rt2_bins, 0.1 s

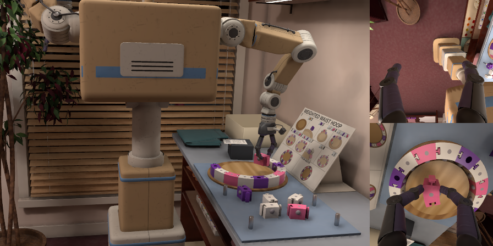R 163 -520 876, 0 1 -100, -42 91 0, 28, tips 0 -22 145, 0 23 146. L 297 279 1289, 0 0 -100, 0 -100 0, 126, tips 0 75 146, 0 -74 147. Base. Camera -1326 162 1390, 95 -21 -23, -21 -98 4

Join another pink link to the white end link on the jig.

0 148 118 128 127 128 136 229 128 128 128 128 128 128 128 128 128 128 128 128 0 128 128 128 128 128 128 128 128 128
